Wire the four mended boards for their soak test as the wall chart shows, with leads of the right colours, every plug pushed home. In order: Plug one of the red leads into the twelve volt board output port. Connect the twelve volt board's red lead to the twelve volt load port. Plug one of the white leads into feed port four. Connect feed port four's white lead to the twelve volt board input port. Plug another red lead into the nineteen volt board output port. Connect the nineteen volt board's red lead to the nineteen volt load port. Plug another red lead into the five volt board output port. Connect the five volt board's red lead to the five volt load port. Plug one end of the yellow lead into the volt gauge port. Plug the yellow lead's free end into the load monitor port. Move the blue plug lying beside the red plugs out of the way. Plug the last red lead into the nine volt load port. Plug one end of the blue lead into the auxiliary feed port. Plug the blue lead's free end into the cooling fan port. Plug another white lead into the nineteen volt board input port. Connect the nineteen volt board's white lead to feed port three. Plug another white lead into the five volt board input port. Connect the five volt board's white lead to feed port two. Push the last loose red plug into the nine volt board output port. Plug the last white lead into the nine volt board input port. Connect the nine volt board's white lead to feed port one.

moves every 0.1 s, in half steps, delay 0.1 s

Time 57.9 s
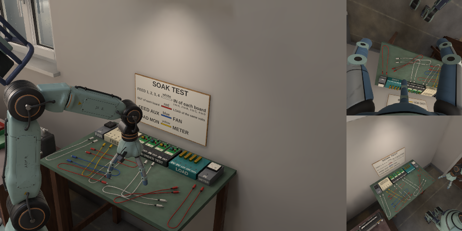C527 R466708530499600500429500570142t500418647i571541647m429541647e396617488

hold
B502502501
B507506503
B513512507
B520518510
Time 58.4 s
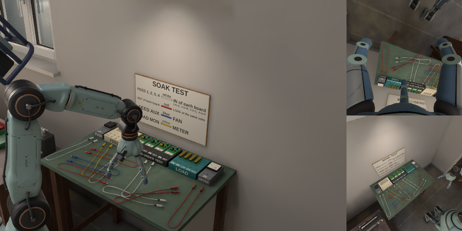C527 R466708532500600500428500569142t500418647i571541647m429541647e396617490

B526524513
B530529516
B534532518
B536534519
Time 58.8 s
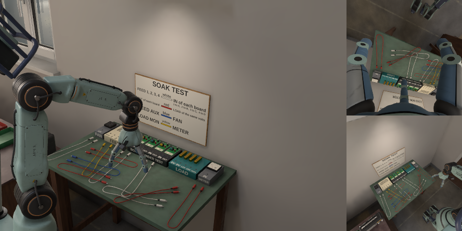C527 R464708552499600500425500566142t500418647i571541647m429541647e396617504

B537536519
B537536519
B537534519
B533531518
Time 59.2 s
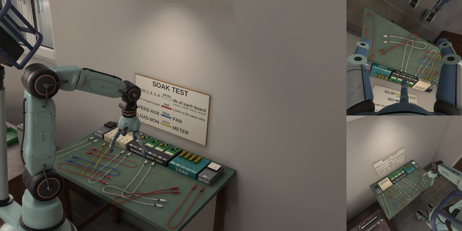C527 R460708579500600500421500562142t500418647i571541647m429541647e395617527

B531529516
B526524513
B520519511
B514513508
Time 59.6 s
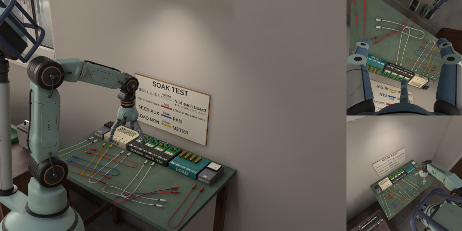C527 R456708600500600499419500558142t500418647i571541647m429541647e393617546

B508507504
hold
hold
hold
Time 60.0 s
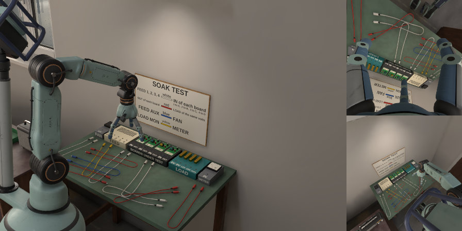C527 R455708604500600500418500557142t500418647i571541647m429541647e392617551

hold
hold
Rt500499499i498499500m502499500
Rt500513504i494497501m515492505
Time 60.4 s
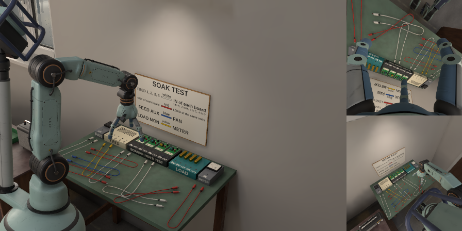C527 R455708604500600500418500557142t500418647i571541647m429541647e392617551

Rt500523507i494497502m516491505
Rt500523506i493496501m516491504
Rt500524504i494496501m516491503
Rt500523502i495497501m516491502
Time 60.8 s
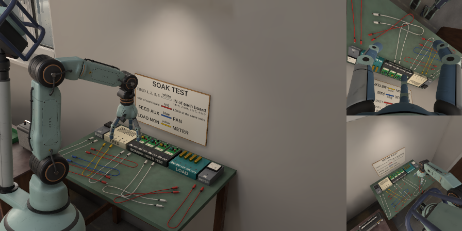C527 R455708604500600500418500557113t500441653i563536648m447531652e392617551

Rt500519500i495497500m516491500
Rt500512499i495497500m516491500
Rt500508498i496498499m516491498
Rt500508497i496497499m515491497
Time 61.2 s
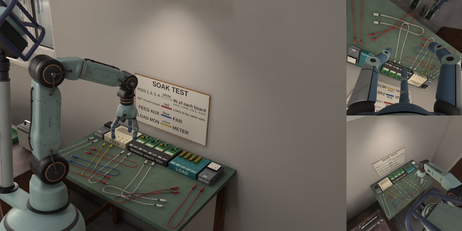C527 R455708604500600500418500557078t500464654i556532649m466520653e392617551

Rt500509496i495497499m511493497
Rt500509496i495497499m508495497
R502502499500504500500t500508496i495497499m506496497
R515518500500530500500i496498499m505497497
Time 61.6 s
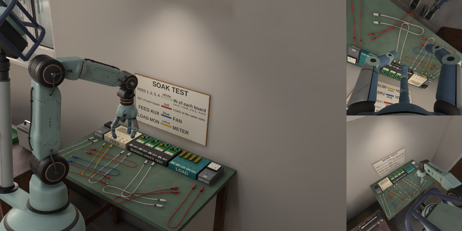C527 R455708604500600500418500558055t500475649i550529647m480512649e392617551

R530534500500558500500
R538540501500568500500
R538540501500570500500
R535540500500570500500
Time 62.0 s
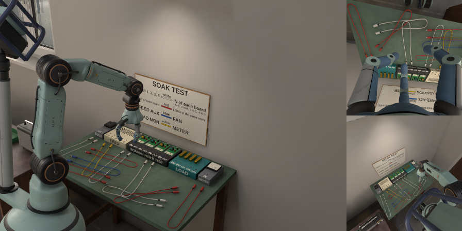C527 R461715604499600500449500586047t500479647i547527647m484509647e397618555

R534540498499570498500
R537540499499572498500
R538540501502570499500
R537540499502570499500
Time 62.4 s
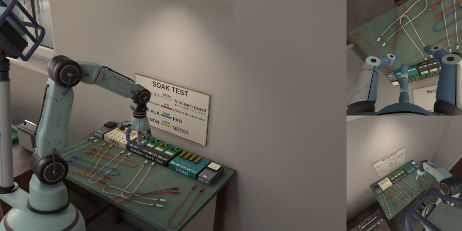C527 R469724604499600499502501600047t500479647i547527647m484509647e405620560

R537540499499570498500
R537540499499570498500
R538542501502570499500
R538542501502570499500
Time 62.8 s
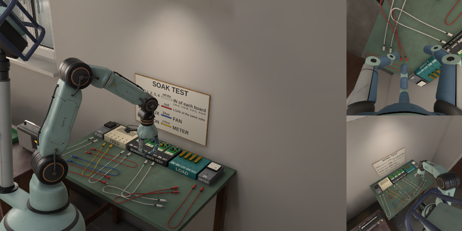C527 R477733604499600500553501585047t500479647i547527647m484509647e414624565

R537542499500570500500
R537542499499570498500
R537542499499572498500
R538540501502570499500
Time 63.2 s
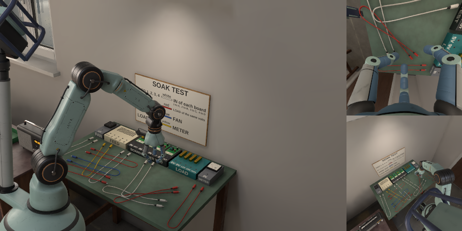C527 R485743604499600499589501546047t500479647i547527647m484509647e423629570

R537542499502572499500
R539542499501572497500
R537544499499572498500
R533546501500570500500
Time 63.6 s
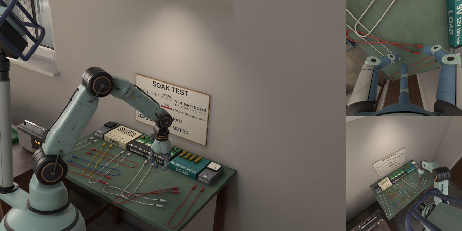C527 R494752604500600500600500493047t500479647i547527647m484509647e432635573

R531548502502570499500
R526552500501570497500
R522554499499562498500
R513560501500538500500
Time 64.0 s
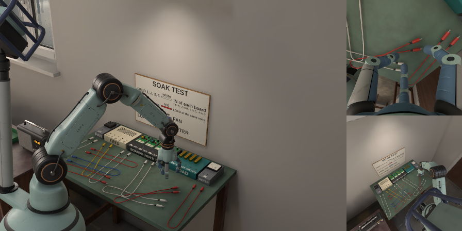C527 R500763604500600500582500443047t500479647i547527647m484509647e440642576

R504562500502512499500
R502542499
hold
hold
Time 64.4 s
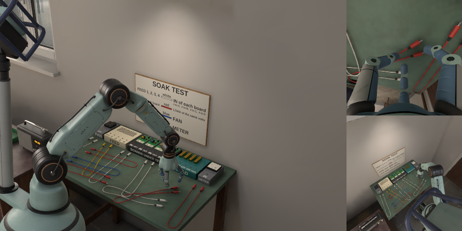C527 R502773604500600500575500434047t500479647i547527647m484509647e446649579

hold
R499508503503498488500
R497516503509496476500
R497516503510494472500
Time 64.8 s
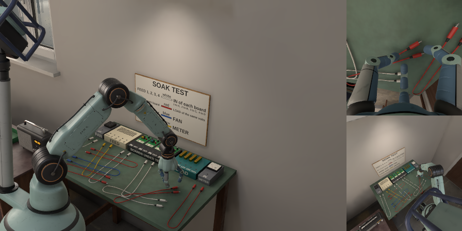C527 R502775604506600502576497435047t500479647i547527647m484509647e445648579

R499516503510496472500
R499520503506498484500
R498524501502498495500
R498524501
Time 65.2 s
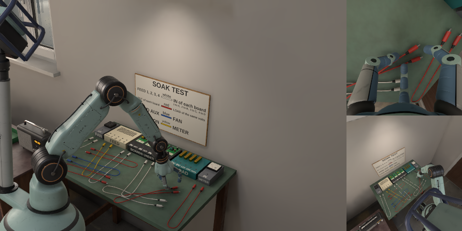C527 R502779605521597508577488437047t500479647i547527647m484509647e443646579

R500518500
R500508500
hold
hold
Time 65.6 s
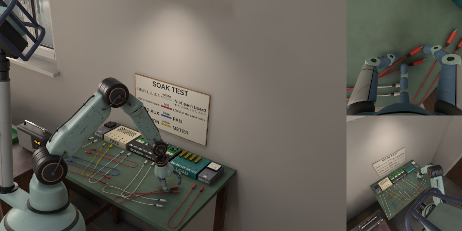C527 R502782605521597508577488437047t500479647i547527647m484509647e445648580

R500504500
R500508500
hold
hold
hold
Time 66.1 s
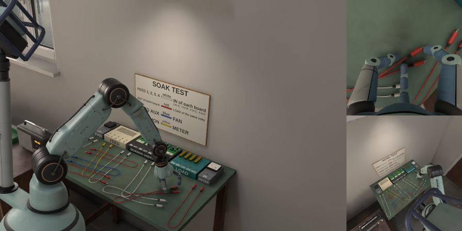C527 R502782605521597508577488437047t500479647i547527647m484509647e445649580

Rt500499500
R502500499
R502498499
R502498499502502499500t500499500
hold
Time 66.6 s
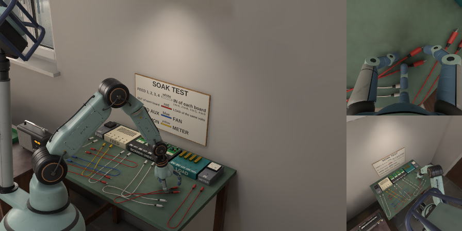C527 R502782605521597508577488437047t500479647i547527647m484509647e445649580

R500498500500500500500t500501500
Rt500501500
R500500500
hold
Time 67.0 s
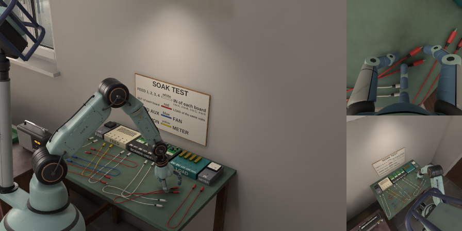C527 R502782605522597509577489437047t500479647i547527647m484509647e445648580

R500500500497500508500
R500500500491498519500
R503500501491498524500
R503500503493498518500
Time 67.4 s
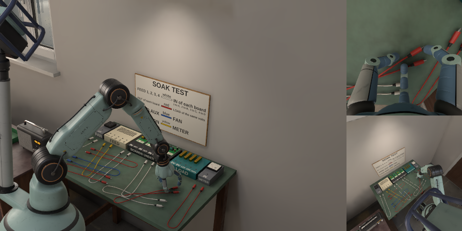C527 R502782605515599506578492437047t500479647i547527647m484509647e446650580

R503502501494500516500
R505502502494500516500
R505500502495500513500
Ri499499500
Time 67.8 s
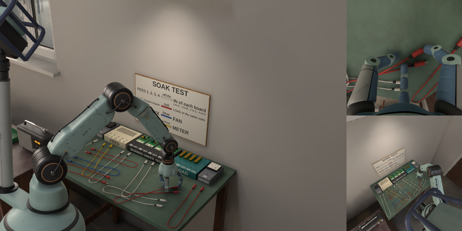C527 R502782605501600501579499438047t500479647i547527647m484509647e450654581

Ri498499500
hold
Ri497499501
Rt500502500m501499500
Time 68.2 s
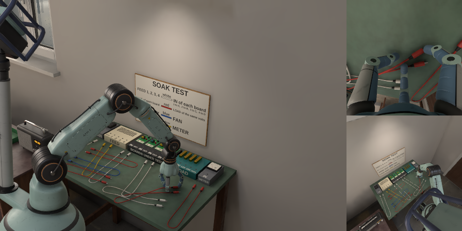C527 R502782605499600500579501438047t500479647i547527646m484509647e450655581

Rt500510501m507496500
Rt500510500m507496500
Rt500512499i497499500m508496499
Rt500507498i497499499m507496498
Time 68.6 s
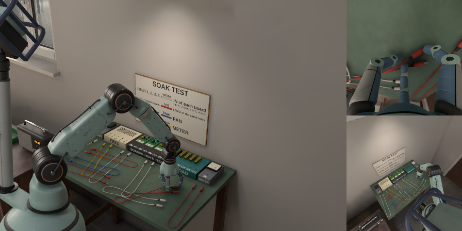C527 R502782605499600500579501438038t500487647i547527647m488507647e450655581

Rt500504499
Ri498499499m503498499
Ri499499499
Ri499499500
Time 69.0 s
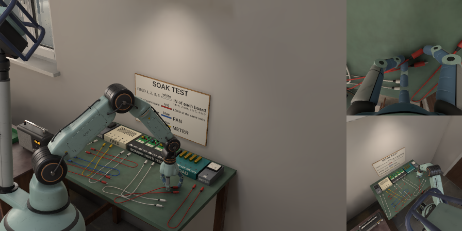C527 R502782605499600500579501438031t500492646i546527646m492505647e450655581

Ri499498501
Ri500499502
hold
Ri499500502
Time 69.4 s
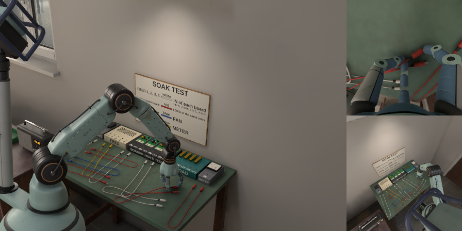C527 R502782605499600500579501438032t500492647i547527647m492505647e450655581

hold
Ri498500500
Ri498501499
R499502498504500489500i498501498
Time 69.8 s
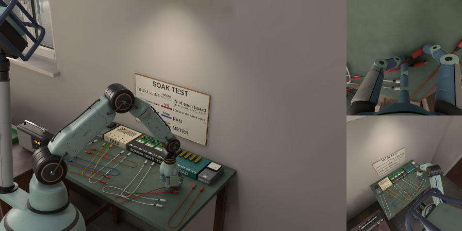C527 R502782605499600500579501438032t500492647i547527648m492505647e450655581

R497500497509500476500i499502497
R495496498512500471500i500501497
R495494498513500468500i501500500
R495496498513500468500
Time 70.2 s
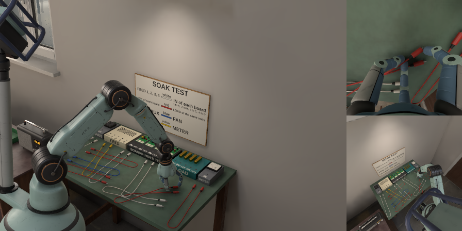C527 R502782605513599505578493438031t500492646i545528645m492505647e447650580

R493496499513500468500i501499502
R494498501513500468500
R496498500513500468500
R497498497513500468500
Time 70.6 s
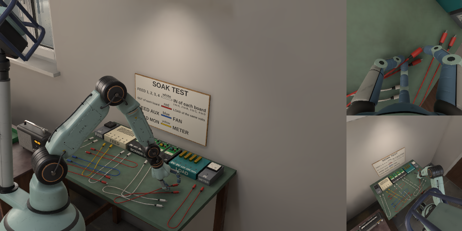C527 R502781605537592515575480437032t500492646i547528646m492505647e443646580

R497498497514500466500
R495502498514500468500
R495504498513500468500
R495502498512500467500
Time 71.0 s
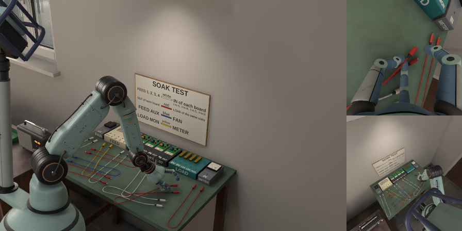C527 R501780605557579523569469434031t500492646i547528647m493505647e443648582

R495502498513500468500
R497502499508500479500
hold
R500500500501500497500
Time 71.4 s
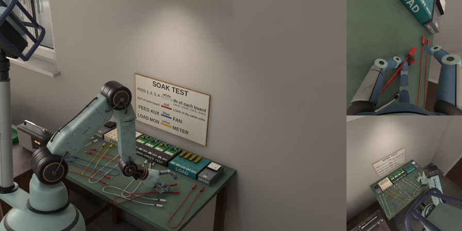C527 R501780604572563529561461431031t500492646i547527647m493505647e447654586

hold
hold
hold
Ri494496500
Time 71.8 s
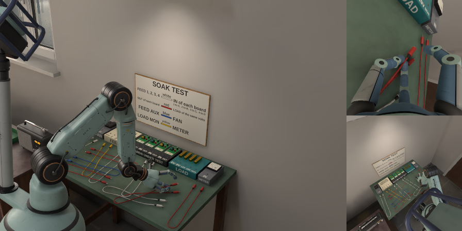C527 R501780604573562529561461431031t500492646i547527647m493505647e447655586

Ri489493501
Ri494496503
Ri494497503
Ri494497503
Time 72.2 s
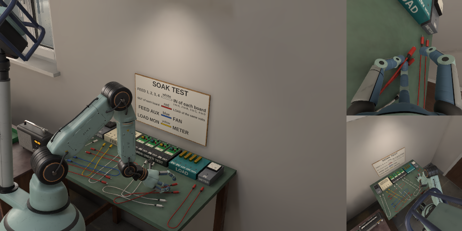C527 R501780604573562529561461431025t500492646i540523649m493505647e447655586

Ri492495501
Ri490494500
Ri490494500
Ri490494499
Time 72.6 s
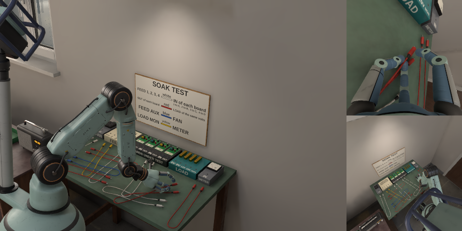C527 R501780604573562529561461431018t500492646i530517650m493505647e447655586

Ri490494499
Ri489494498
Ri490494498
Ri490494497
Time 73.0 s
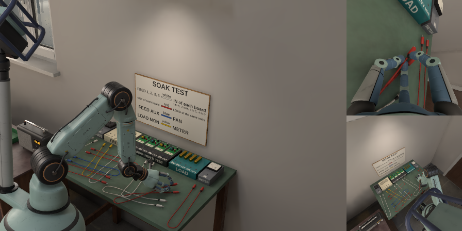C527 R501780604573562529561461431009t500492646i518510649m493505647e447655586

R500498500i490494497
R500496500i492495497
R500496500i494497498
R500492500
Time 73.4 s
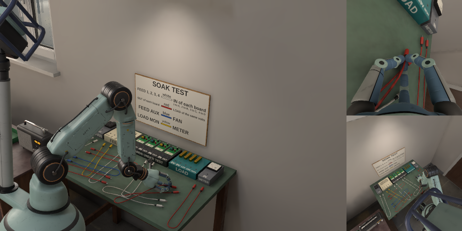C527 R501780604573562529561461431002t500493646i509505647m493504646e447655586

R497468499497500508500
R496442495492498517500
R491416495490496522500
R487398495489496524500
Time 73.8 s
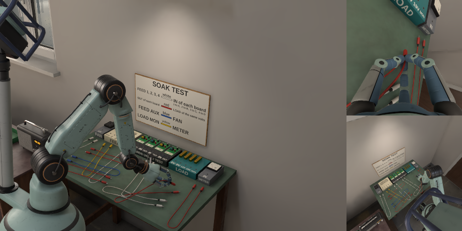C527 R500771604567569527565463433002t500493646i509505647m493504646e441646582

R479390492488494527500
R473390492488492527500
R466396493485490526500
R460396493484488529500
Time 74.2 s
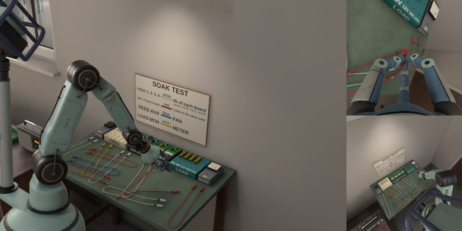C527 R494748602552582524574471440002t500492646i509505647m493504646e420627567

R454402494485486530500
R449404493483486531500
R449410493483484531500
R453414496482484529500
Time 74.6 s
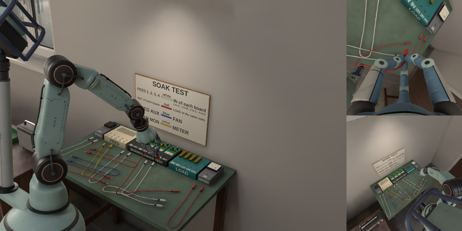C527 R483727600531594517585481451002t500492646i509505647m493504646e402619557

R455410496488488523500
R456406495493492514500
R460402493501496502500
R465396493506500493500
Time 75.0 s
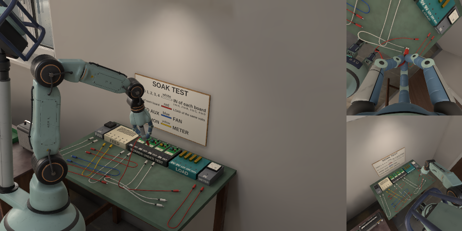C527 R473707599517598513591489459002t500492646i509505647m493504646e392617552

R473396494508500488500
R481396495510500487500
R483392496510500487500
R488390497510500487500
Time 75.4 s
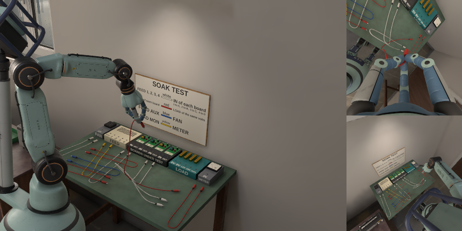C527 R467684598526595519589484458002t500492646i509505647m493504646e378617543

R489392496510500487500
R488392497510500487500
R487392495510500487500
R487394495510500487500
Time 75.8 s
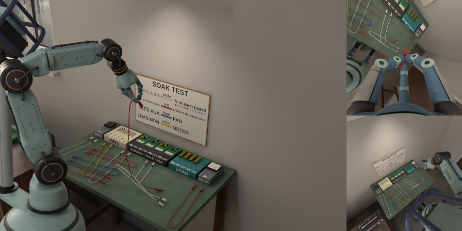C527 R465659597536590526587478457002t500492646i509505647m493504646e369618538

R488396497510500487500
R489396496510500487500
R489394496510500487500
R488396497510500487500
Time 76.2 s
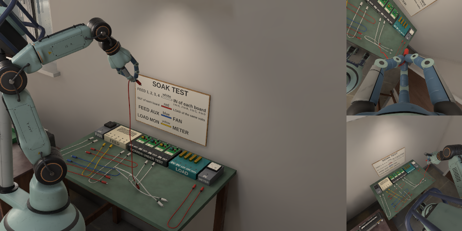C527 R462636596544583533585472455002t500492646i509505647m493504646e365619538

R488394497510500487500
R489398496509500490500
R492412497506500493500
R495434498
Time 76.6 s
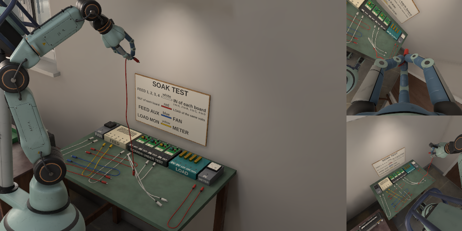C527 R460613595551577538582468453002t500492646i509505647m493504646e366618540

R497462499
hold
hold
hold
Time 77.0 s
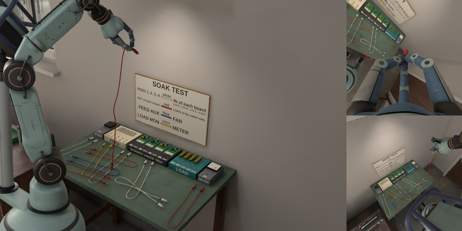C527 R459606595552577538582468453002t500492646i509505647m493504646e371618543

hold
hold
hold
hold
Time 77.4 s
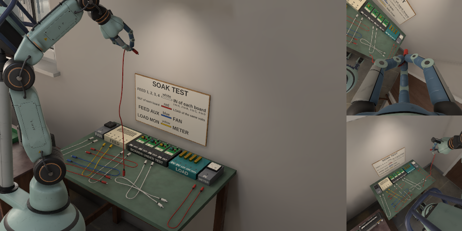C527 R459606595552577538582468453002t500492646i509505647m493504646e371618543

hold
hold
hold
hold
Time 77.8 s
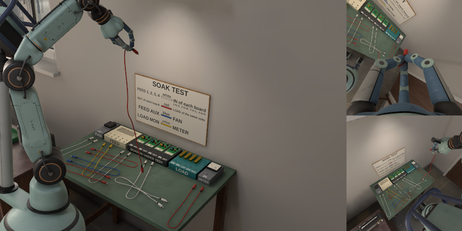C527 R459606595552576538582468453002t500492646i509505647m493504646e371618543

hold
hold
hold
hold
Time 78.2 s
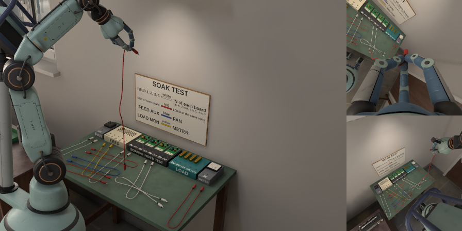C527 R459606595552576538582468453002t500492646i509505647m493504646e371618543

hold
hold
hold
hold
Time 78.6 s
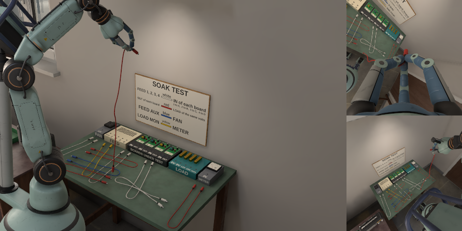C527 R459606595552576538582468453002t500492646i509505647m493504646e371618543

hold
hold
hold
hold
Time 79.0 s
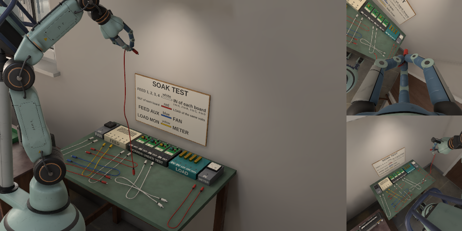C527 R459606595552576538582468453002t500492646i509505647m493504646e371618543

hold
hold
hold
hold
